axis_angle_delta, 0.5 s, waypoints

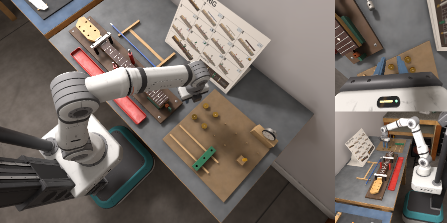R 537 -195 73, 0 0 -100, 92 -39 1, 31. Camera 251 -363 891, 20 23 -95, 72 -70 -2

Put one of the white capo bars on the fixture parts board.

position: -5.6 14.3 2.9; rotation: 0.01 0.01 -1.00 42.6
